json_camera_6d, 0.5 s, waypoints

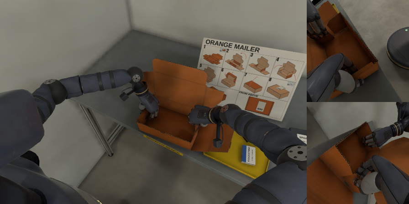R 191 93 885, 18 32 93, -93 -24 27, 0, tips 16 43 121, 21 56 125, 3 53 123, -13 52 122, -28 54 109. L -37 70 957, -22 60 77, -85 -50 15, 4, tips 15 -36 124, 17 -54 122, 3 -55 123, -13 -55 120, -27 -55 109. Base. Camera 1675, -7 -63 -78
{"right": {"position": [0.191, 0.093, 0.885], "rotation": [-0.305, 0.917, -0.256, -0.935, -0.236, 0.266], "gripper": 0.000, "thumb": [0.016, 0.043, 0.121], "index": [0.021, 0.056, 0.125], "middle": [0.003, 0.053, 0.123], "ring": [-0.013, 0.052, 0.122], "little": [-0.028, 0.054, 0.109]}, "left": {"position": [-0.037, 0.070, 0.957], "rotation": [-0.476, 0.625, -0.619, -0.852, -0.503, 0.148], "gripper": 0.004, "thumb": [0.015, -0.036, 0.124], "index": [0.017, -0.054, 0.122], "middle": [0.003, -0.055, 0.123], "ring": [-0.013, -0.055, 0.120], "little": [-0.027, -0.055, 0.109]}, "base": [0.000, 0.000, 0.000]}

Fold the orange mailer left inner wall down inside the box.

{"right": {"position": [0.191, 0.100, 0.891], "rotation": [-0.299, 0.914, -0.274, -0.937, -0.228, 0.264], "gripper": 0.000, "thumb": [0.019, 0.068, 0.108], "index": [0.020, 0.037, 0.116], "middle": [0.004, 0.049, 0.121], "ring": [-0.013, 0.052, 0.122], "little": [-0.028, 0.055, 0.109]}, "left": {"position": [-0.031, 0.073, 0.968], "rotation": [-0.450, 0.650, -0.612, -0.825, -0.565, 0.007], "gripper": 0.000, "thumb": [0.020, -0.071, 0.107], "index": [0.020, -0.043, 0.118], "middle": [0.004, -0.051, 0.121], "ring": [-0.012, -0.053, 0.120], "little": [-0.027, -0.055, 0.109]}, "base": [0.000, 0.000, 0.000]}
